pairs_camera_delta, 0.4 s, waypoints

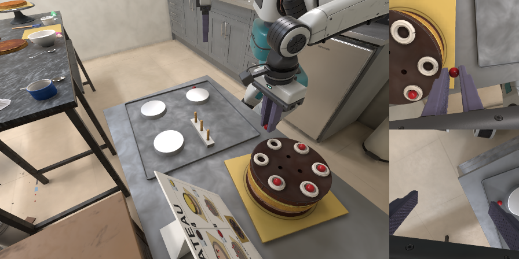R 58 -485 933, 5 70 71, -8 71 -70, 128. L 222 -14 553, 15 65 75, -42 -64 64, 18. Base. Camera 545, -5 -70 -71

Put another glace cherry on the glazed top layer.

R: position x=+0 y=+0 z=+0 | L: position x=+12 y=+23 z=-44 rotation rx=-0.5 ry=+0.1 rz=-0.1 grip=-1 | base forward=+0 left=+0 turn_left=+0.0
